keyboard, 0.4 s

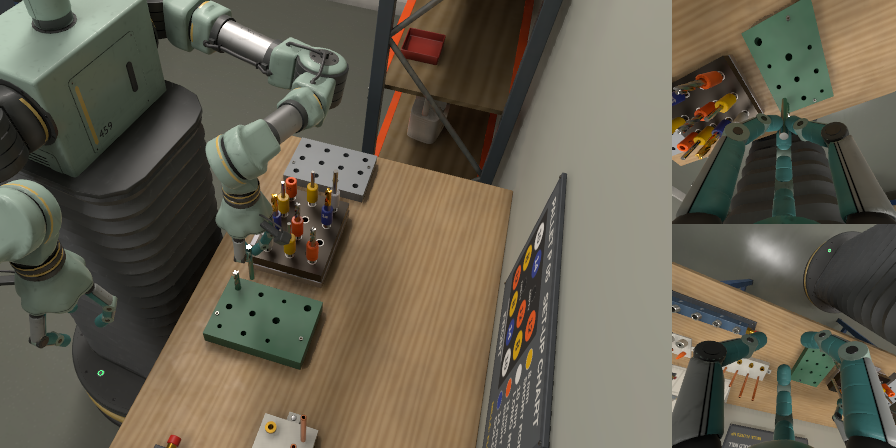R -340 760 409, 0 100 0, 41 0 91, 45, tips 0 -31 146, 26 15 146, -26 15 146. L -116 848 607, 0 100 0, -18 0 -98, 5, tips 0 11 146, 9 -5 146, -8 -5 146. Base. Camera 1041, 4 78 62, 100 -5 0

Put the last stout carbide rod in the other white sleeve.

L> d12 r18 w72 x5
